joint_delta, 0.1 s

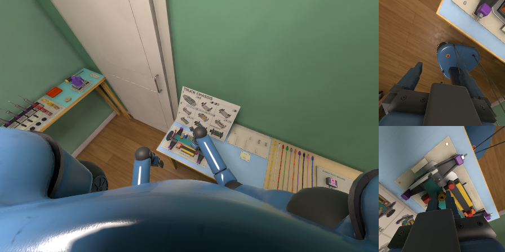R joints -31 4 91 0 -95 165, 405 -16 892, 0 0 -100, -72 69 0, 20. L joints 11 -29 122 0 -93 -11, 255 250 904, 0 0 -100, 0 -100 0, 94. Torso joints 818. Base. Camera 96 8 1727, 49 5 -87, 11 -99 0

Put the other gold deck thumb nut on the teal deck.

R501500499500502374515 L499500500500500501500 B500500500
